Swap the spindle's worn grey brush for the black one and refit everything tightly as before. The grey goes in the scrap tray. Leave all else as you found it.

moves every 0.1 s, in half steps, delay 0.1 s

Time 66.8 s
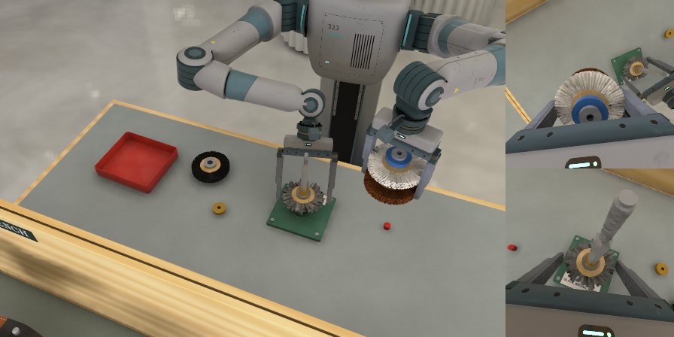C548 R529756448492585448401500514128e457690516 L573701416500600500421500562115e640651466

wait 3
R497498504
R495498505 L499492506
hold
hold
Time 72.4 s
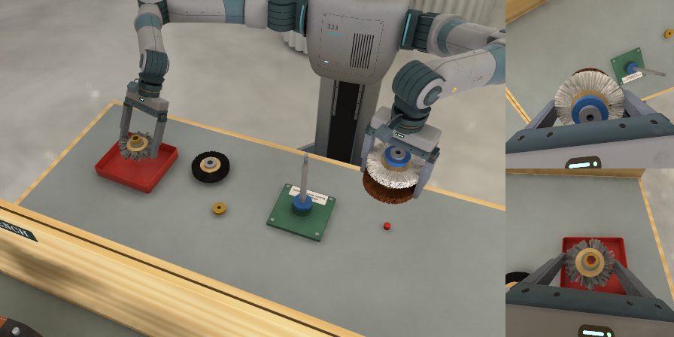C548 R405753497470585456417500556116e415696612 L573701416500600500421500562115e640651466

hold
hold
hold
hold
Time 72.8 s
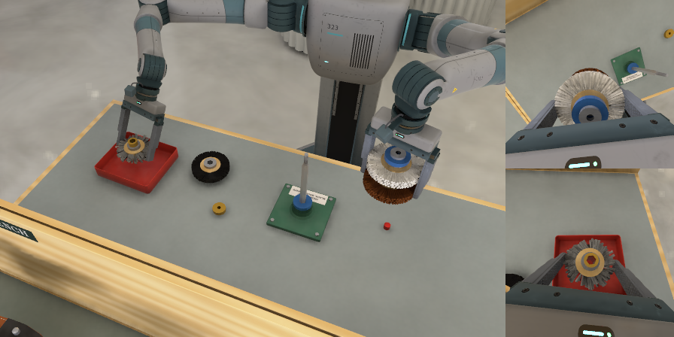C548 R403755498469585457418500558116e415697613 L573701416500600500421500562115e640651466

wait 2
R506494501
hold
R506494501
hold
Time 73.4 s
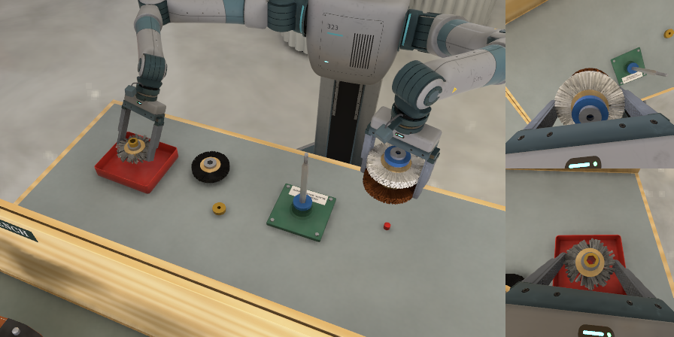C548 R403755498469585457418500558116e415697612 L573701416500600500421500562115e640651466

hold
hold
R497516506
R493536507
R493554509
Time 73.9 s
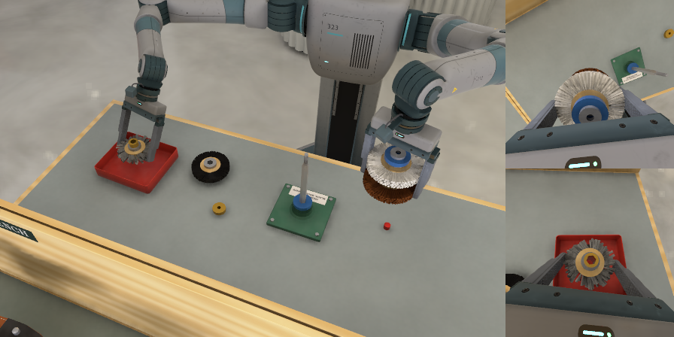C548 R403757498469585457418500558116e415697612 L573701416500600500421500562115e640651466

R497554506
R499548504
R502538502
R504524503
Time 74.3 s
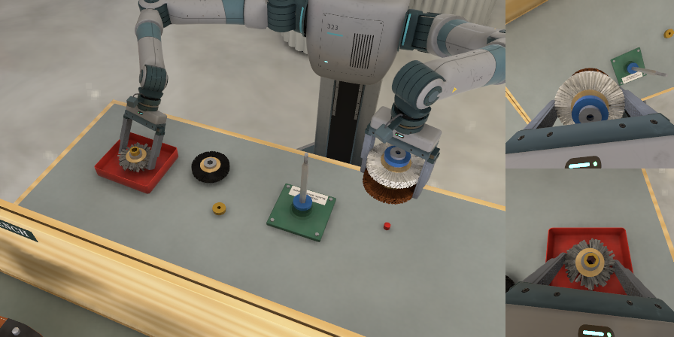C548 R402767499469585457418500558116e415699613 L573701416500600500421500562115e640651466

hold
hold
R502498502500500500510
hold
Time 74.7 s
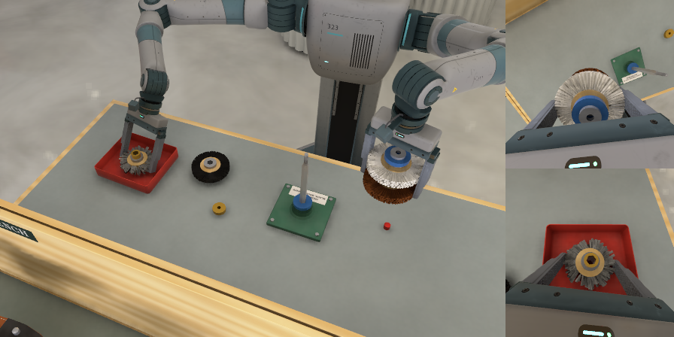C548 R402769499469585457418500558121e415700612 L573701416500600500421500562115e640651466

R502496502
R502480502
R502462502
R502446502
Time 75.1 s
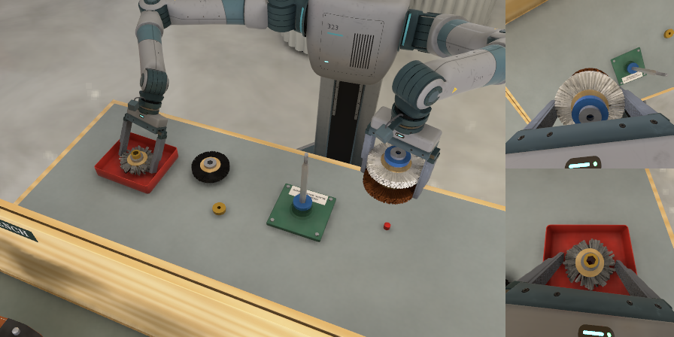C548 R402768499469585457418500558126e415700612 L573701416500600500421500562115e640651466

R504444503
R502452500498508500500
R502466502500518500500
R502480502500526500500e498490471 Le492500501
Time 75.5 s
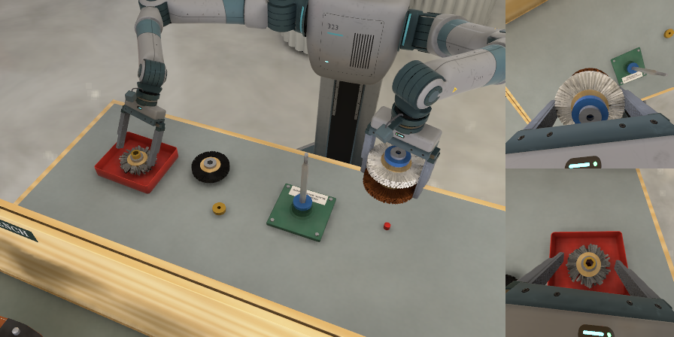C548 R402760499469585457419500559126e415698613 L573701416500600500421500562115e640651466

R502486502500530500460
R502490502500532500460
R499494504500530500460
R502494502500522502469
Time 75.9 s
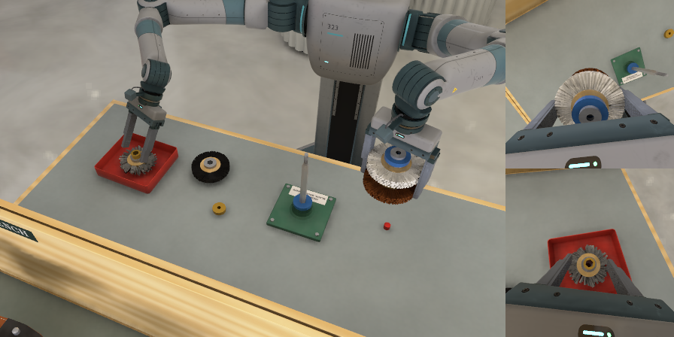C548 R401758499462585463431500572086e414697609 L573701416500600500421500562115e640651466

hold
R502496502
hold
hold
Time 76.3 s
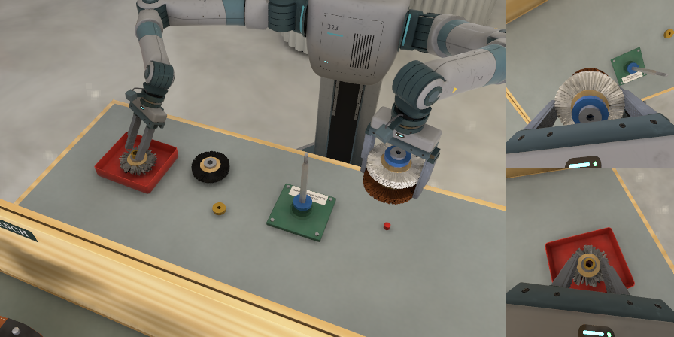C548 R401758499459585466436500577054e414697606 L573701416500600500421500562115e640651466

hold
hold
R504502503
R504508503 L504492503
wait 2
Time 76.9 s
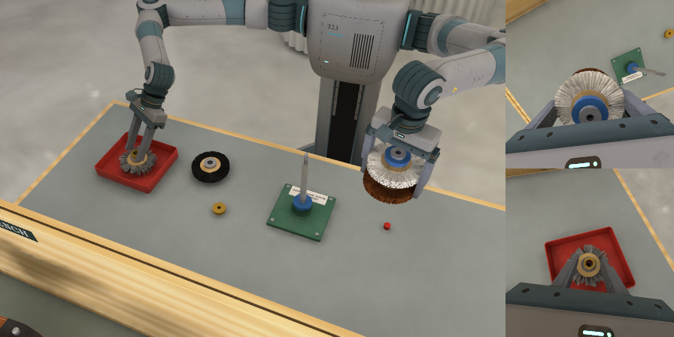C548 R401759499459585466436500577054e414697606 L573701416500600500421500562115e640651466

hold
R502496502500502500465
hold
hold
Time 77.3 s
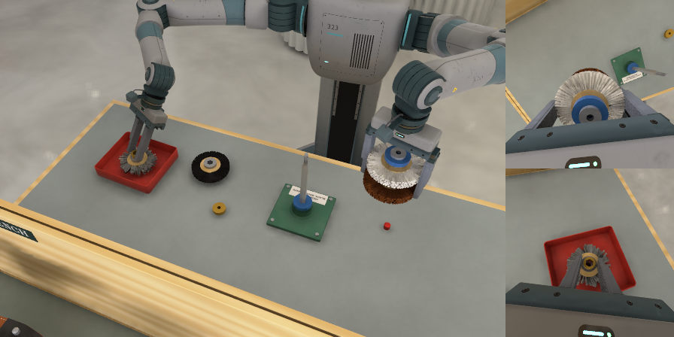C548 R401760499459585466436500577024e414697606 L573701416500600500421500562115e640651466

hold
hold
R504496503500500500494
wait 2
R504464501
R512434500
R547426494
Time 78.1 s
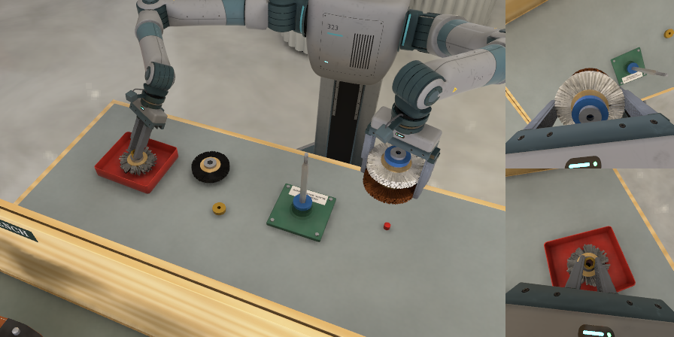C548 R401758499459585467437500577024e414697606 L573701416500600500421500562115e640651466

R584444491500498500500
R615468487
R627484487e500490439
R633494486e504484424
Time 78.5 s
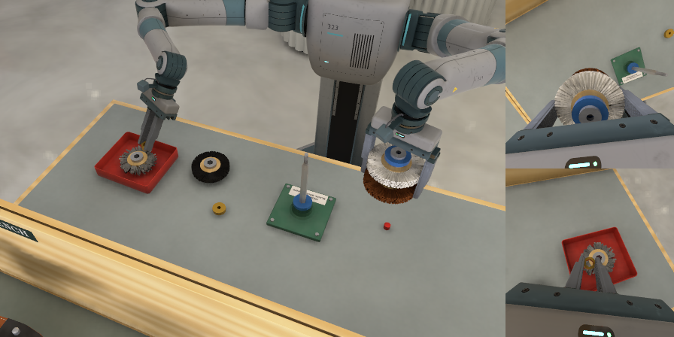C548 R414749497459585466436500577024e414695602 L573701416500600500421500562115e640651466

R633496486e505484418
R633498486
R633496486
R635498486500498500500
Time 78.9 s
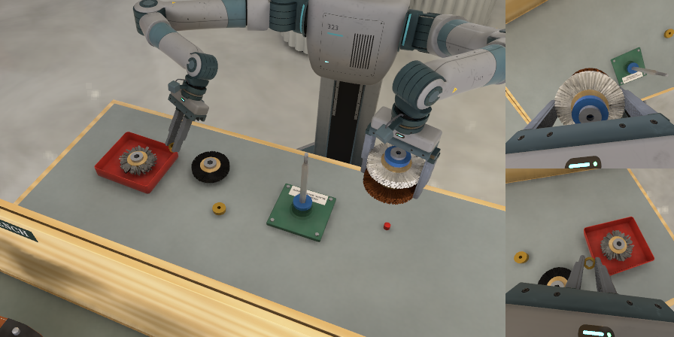C548 R436749495459585466436500577024e415693590 L573701416500600500421500562115e640651466

R629498485
R607508488
R578518492
R545518498
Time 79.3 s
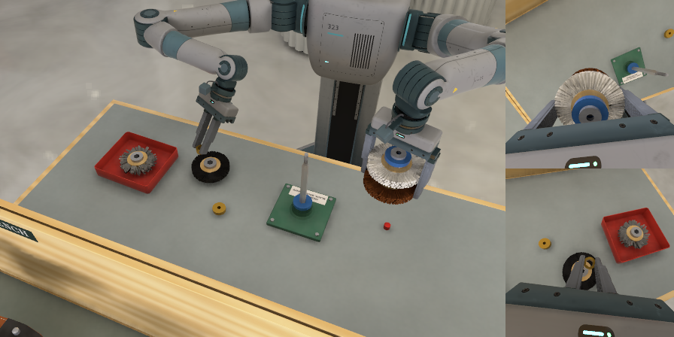C548 R456749492459584466436500576024e418692572 L573701416500600500421500562115e640651466

hold
R508502503
hold
hold
hold
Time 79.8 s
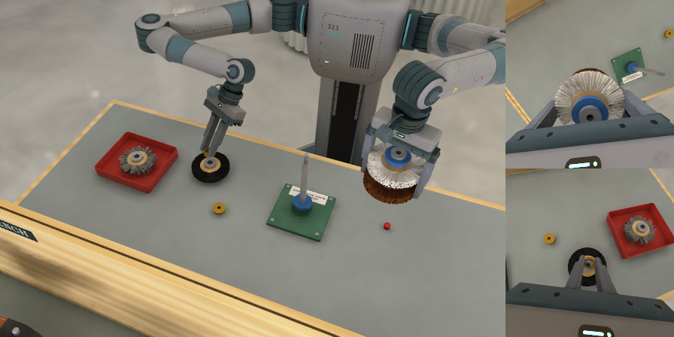C548 R460752492459585466435500576024e420693567 L573701416500600500421500562115e640651466

hold
hold
R500498502
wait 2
R500508502500514500500
R500518502500528500500
R502530502500536500500
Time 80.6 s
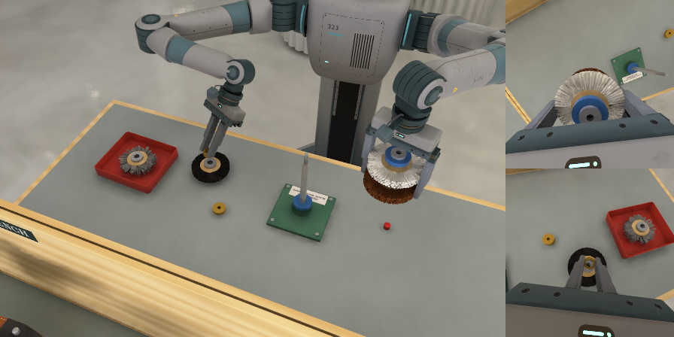C548 R459753492458585467438500579024e420693567 L573701416500600500421500562115e640651466

R502534502500534500500e516514456
R504534503500522500500
R502532502
R502522502
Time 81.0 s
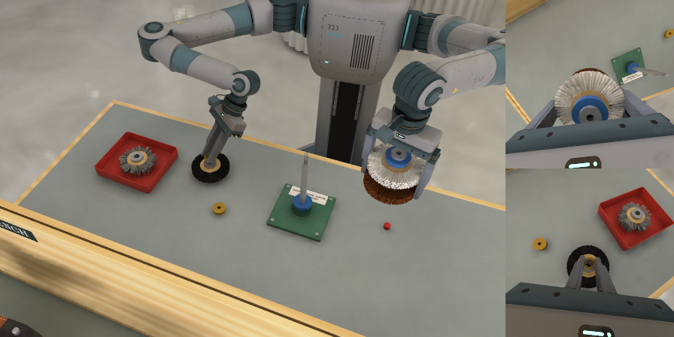C548 R459758492453585475453500588024e423696560 L573701416500600500421500562115e640651466

hold
hold
R502500502500500500540
R502500502500500500540
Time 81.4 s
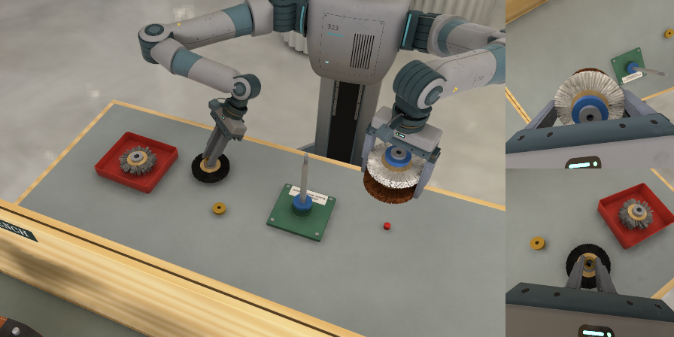C548 R459761492453585475453500588024e423697559 L573701416500600500421500562115e640651466

R502498502500500500540
R502496502498500500540
R502496502498500500540
R502496502498500500526
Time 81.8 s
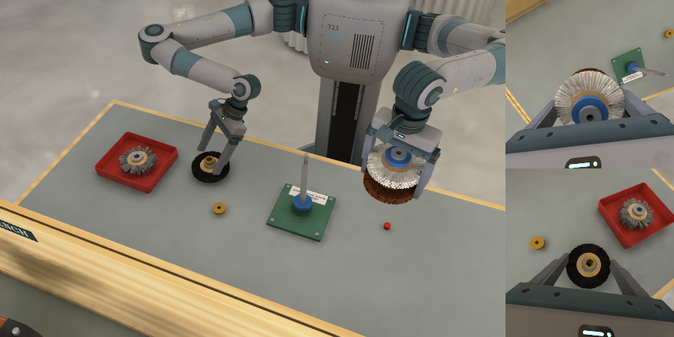C548 R459761491453585475453500588113e423697559 L573701416500600500421500562115e640651466

R502498502500500500500
hold
R502498502500498500500
R502498502500486500500
R502498502500472500500
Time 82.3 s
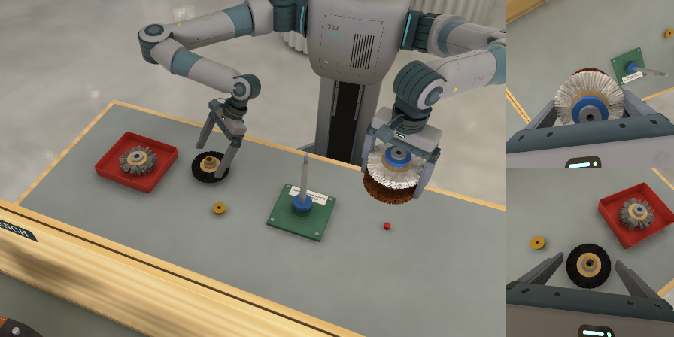C548 R459761491454585475453500588128e423697559 L573701416500600500421500562115e640651466

R502498502500460500500
R502498500500458500500
R502498500498468500500
hold
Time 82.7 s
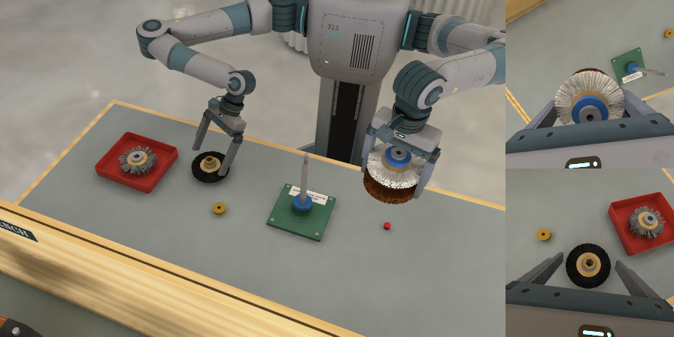C548 R459761491460585466435500576128e420697566 L573701416500600500421500562115e640651466

hold
hold
hold
R502514502
R502532502
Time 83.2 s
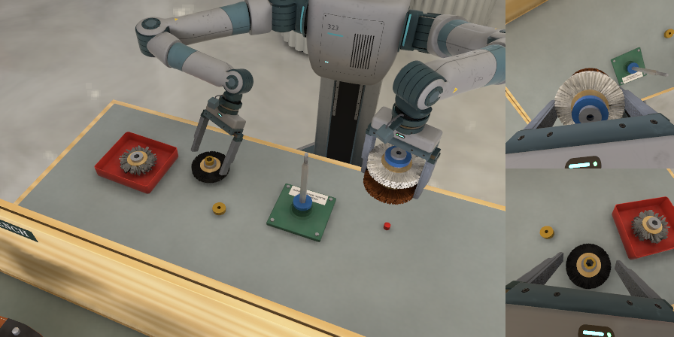C548 R460761491462585463432501573128e419697569 L573701416500600500421500562115e640651466

R504548503
R504550503
R502534502
hold
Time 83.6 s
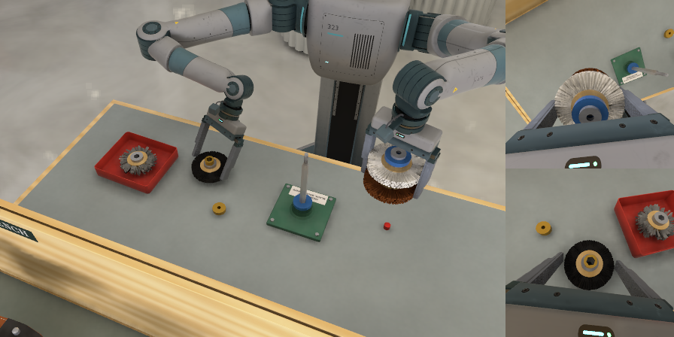C548 R460768491462585464432501573128e420701568 L573701416500600500421500562115e640651466

R502502502
hold
R502498502500500500482
R502498502
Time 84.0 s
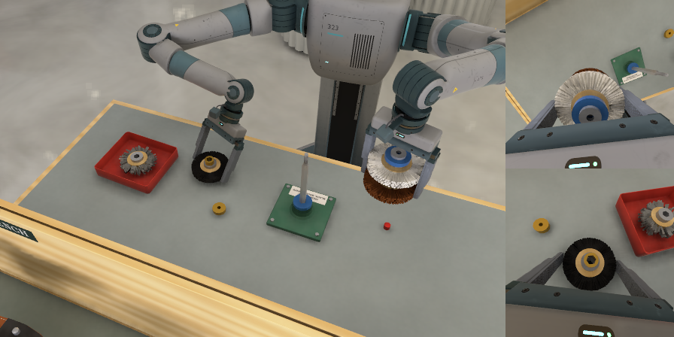C548 R460770491462585463432501573128e420702568 L573701416500600500421500562115e640651466

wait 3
R502498502500500500493
hold
hold
R502464502
R506430499500498500500
R520392489500492502500e506442483
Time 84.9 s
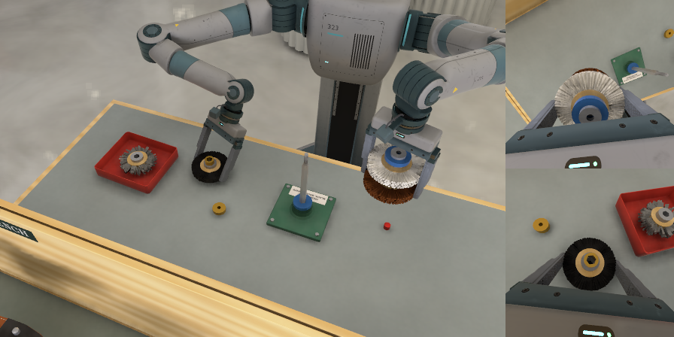C548 R460770491462585464432500573116e420702568 L573701416500600500421500562115e640651466

R541376479500486502500e510434469
R561376468500478502500e518432454
R574380460500472500500e525436447
R579386454500468500500e530440444
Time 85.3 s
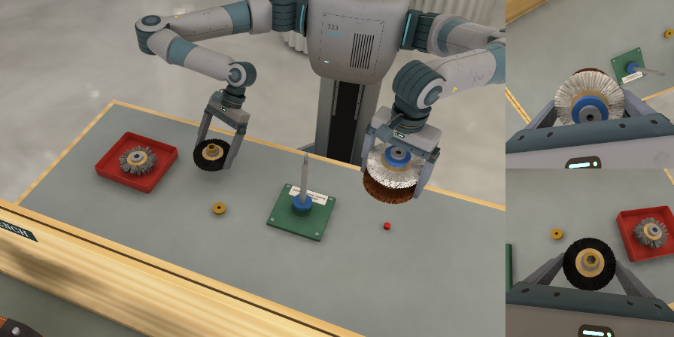C548 R465752488464585461427500569116e421692565 L573701416500600500421500562115e640651466

R583388453498468500500e532436446
R583388453498468500500
R585388453498468500500
R585388455498468500500
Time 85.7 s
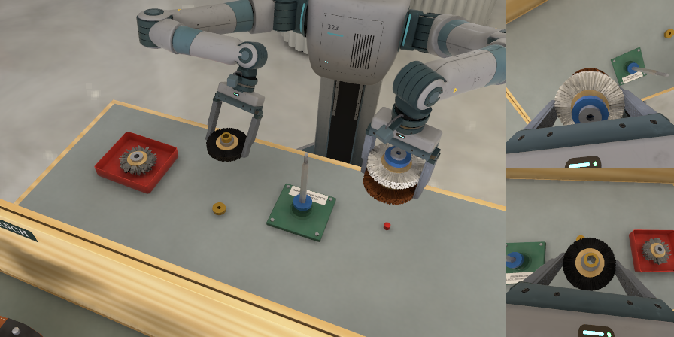C548 R478734480471585456416500554116e426682556 L573701416500600500421500562115e640651466

R585390453498468502500
R587396451498468502500
R592402448498468500500
R599414443498470500500
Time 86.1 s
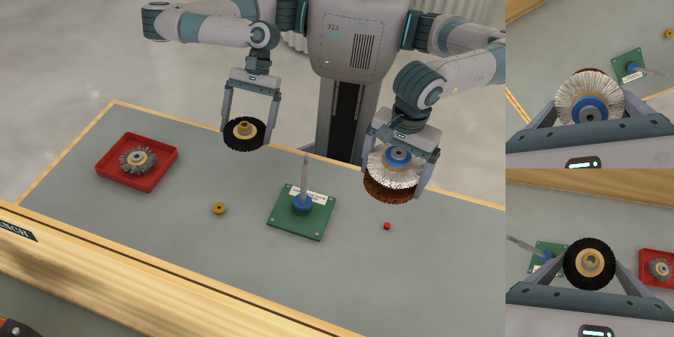C548 R491717472480585451408500538116e433672547 L573701416500600500421500562115e640651466

R605430438498474500500e568458429
R612450433498478500500e580466420
R617468429498482500500e584476417
R614484431498486500500e586490417
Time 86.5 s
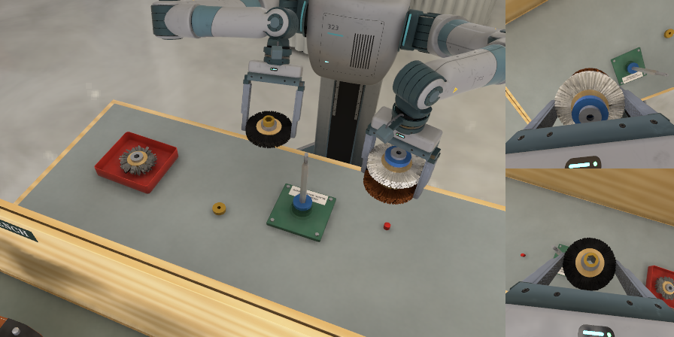C548 R508705462488585449403500523116e444664536 L573701416500600500421500562115e640651466

R606492436498488500500e583494425
R581506451e564504442
R553516469498494500500e540514461
R524516487e517516480
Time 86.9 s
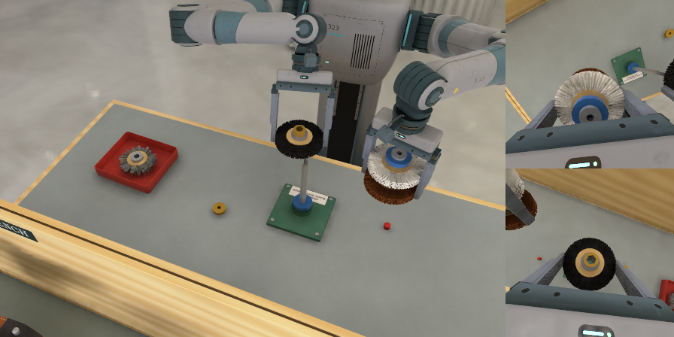C548 R526704450492585448401500516116e457662524 L573701416500600500421500562115e640651466

R508508499e505512491
Re501506496
hold
hold
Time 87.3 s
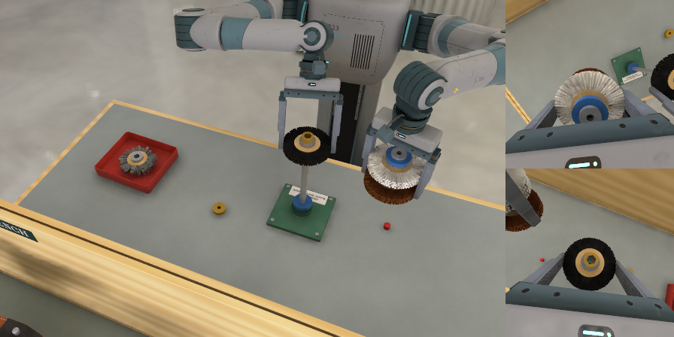C548 R529706448492585448401500515116e460663521 L573701416500600500421500562115e641651466

hold
hold
hold
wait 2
R499494506
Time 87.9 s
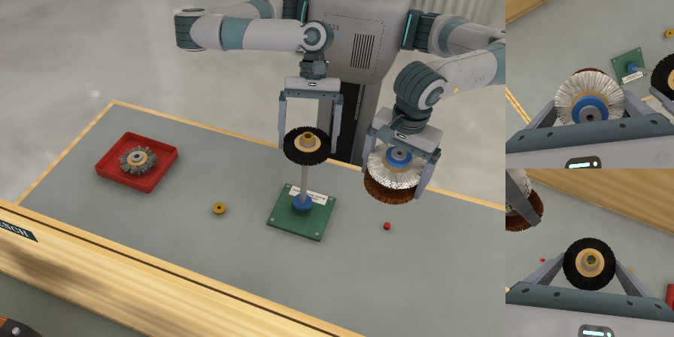C548 R529706448493585448401500515116e460663521 L573701416500600500421500562115e641651466

hold
hold
R499508504
R499522504
R499540504
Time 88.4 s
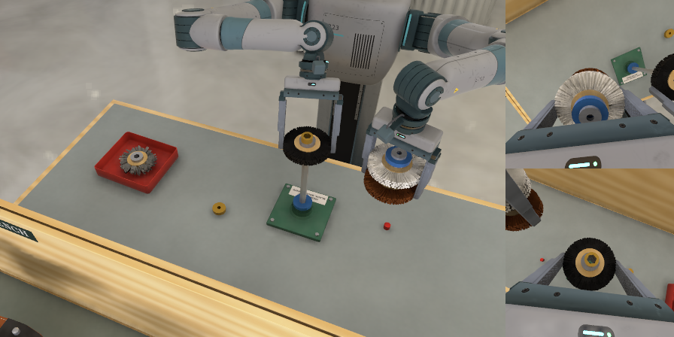C548 R529707448492585447401500515116e459663521 L573701416500600500421500562115e641651466

R499552504
R499558504
R499560504
R499560506
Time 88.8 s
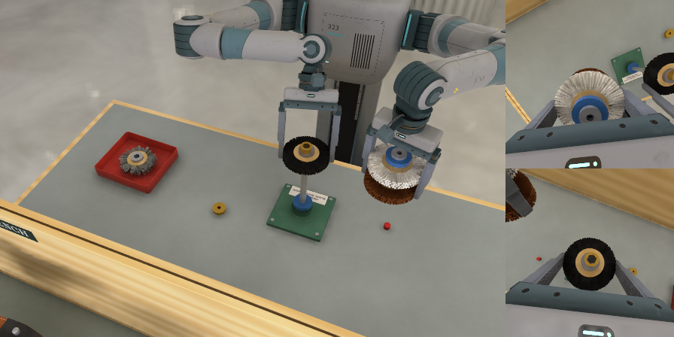C548 R529716448492585448401500515116e458668520 L573701416500600500421500562115e641651466

R499560506
R499562506
R499564506
R499574506
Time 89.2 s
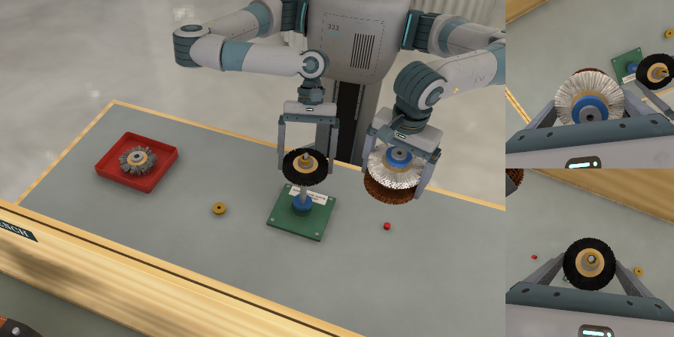C548 R529727448493585447401500514116e457674519 L573701416500600500421500562115e641651466

R499582506
R499590506
R499590506
R499582506
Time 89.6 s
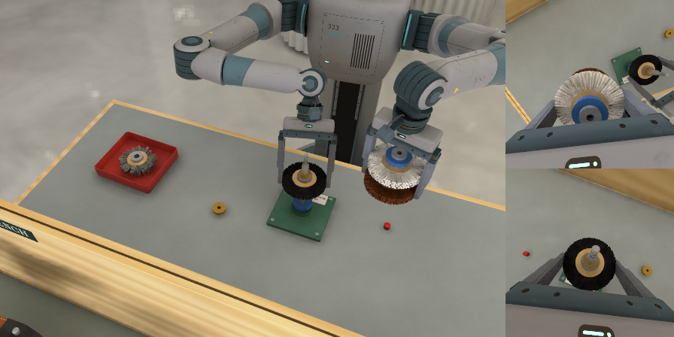C548 R529741448493585447401500514116e456683518 L573701416500600500421500562115e641651466

R499572506
R499558506
R499546506
R499528506
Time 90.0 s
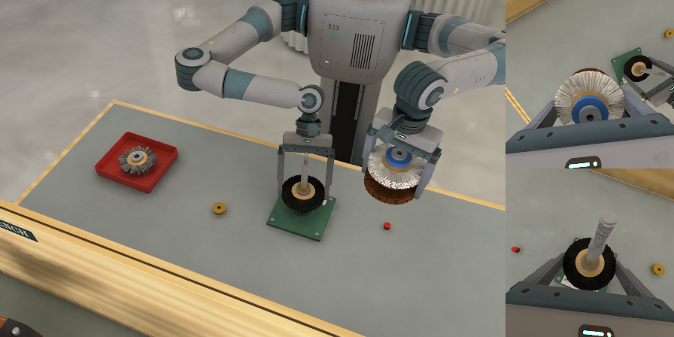C548 R529754448493585447401501514116e456691517 L573701416500600500421500562115e641651466

hold
hold
hold
R499498504500500500512
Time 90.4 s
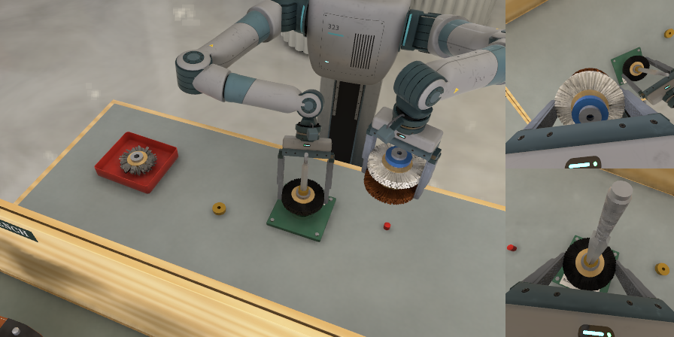C548 R529756448493585447401501514116e456694517 L573701416500600500421500562115e641651466

hold
R499498504
hold
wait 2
R502482512
